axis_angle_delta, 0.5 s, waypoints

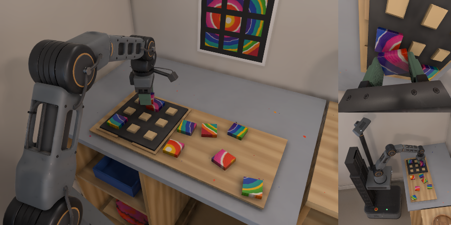R 538 163 78, -1 0 -100, -82 -57 0, 49. Base. Camera 24 -393 636, 57 51 -65, 63 -77 -5

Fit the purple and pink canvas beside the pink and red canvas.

position: 1.3 5.2 -0.5; rotation: 0.00 0.00 -1.00 26.6; gripper: 4.2
